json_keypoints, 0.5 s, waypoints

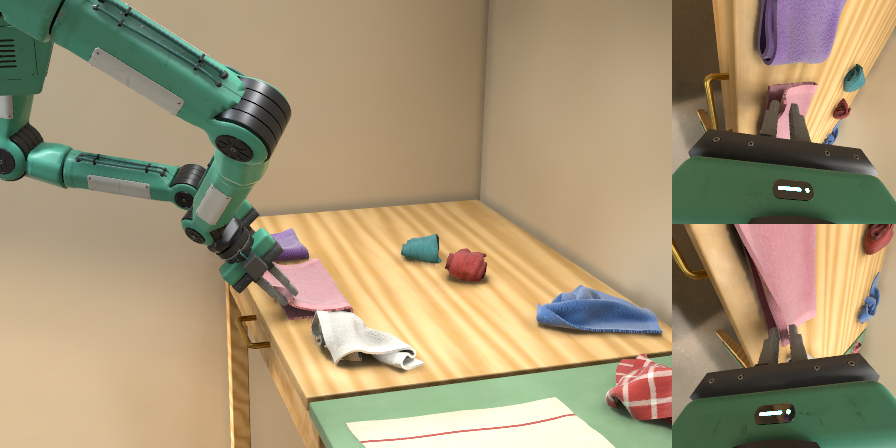R 517 -26 186, 67 -1 -74, 74 1 67, 16. L 517 200 187, 68 0 -73, 73 2 68, 16. Base. Camera 168 -1676 846, 25 92 -30, 97 -26 0
{"right": {"points": [436.4, -24.5, 275.2, 503.5, -26.1, 174.1, 529.9, -25.7, 197.9]}, "left": {"points": [435.6, 199.6, 275.3, 530.3, 200.4, 199.5, 503.8, 199.8, 174.9]}, "base": [0.0, 0.0, 0.000]}

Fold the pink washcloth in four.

{"right": {"points": [419.9, -24.5, 311.5, 486.9, -26.1, 210.4, 513.4, -25.8, 234.2]}, "left": {"points": [417.2, 199.1, 311.4, 511.9, 199.9, 235.5, 485.3, 199.3, 210.9]}, "base": [-0.1, 0.0, 0.000]}
